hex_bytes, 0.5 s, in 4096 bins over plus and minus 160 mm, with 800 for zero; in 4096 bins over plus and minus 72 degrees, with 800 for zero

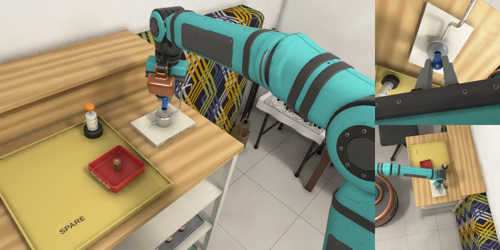R -16 521 724, 0 100 0, 99 0 -13, 20. Camera 1438, 6 65 75, 100 -10 0

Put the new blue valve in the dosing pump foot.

8037FE862800800800FEB
